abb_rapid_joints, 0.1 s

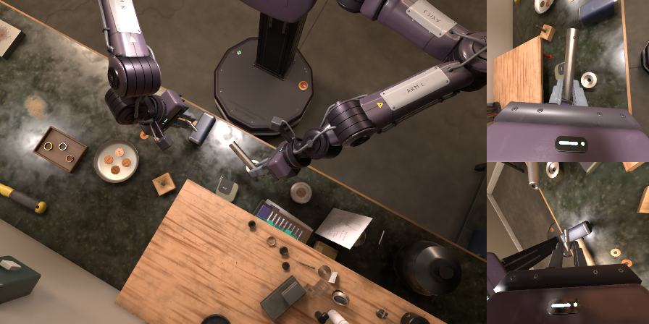R joints 120 8 -121 67 -68 62 -90, 522 2 132, -31 32 -90, 82 -38 -42, 18. L joints 123 72 -120 114 -46 13 -148, 544 218 108, 45 -49 -75, -82 11 -56, 18. Torso joints 677. Camera 682 252 949, -16 -9 -98, -48 87 0
T_ROB_R: MoveAbsJ [119.5,8.2,-120.7,67.4,-67.6,62.3,-90.4], vmax, fine, tool0;
T_ROB_R: g_MoveTo 18.4;
T_ROB_L: MoveAbsJ [123.1,72.1,-119.8,113.6,-45.8,12.5,-147.8], vmax, fine, tool0;
T_ROB_L: g_MoveTo 17.8;
Set_torso [677.4];

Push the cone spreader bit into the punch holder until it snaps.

T_ROB_R: MoveAbsJ [118.3,1.2,-123.5,58.6,-71.7,75.4,-80.9], vmax, fine, tool0;
T_ROB_R: g_MoveTo 0.0;
T_ROB_L: MoveAbsJ [123.1,72.3,-119.7,113.8,-45.8,12.6,-147.8], vmax, fine, tool0;
T_ROB_L: g_MoveTo 0.0;
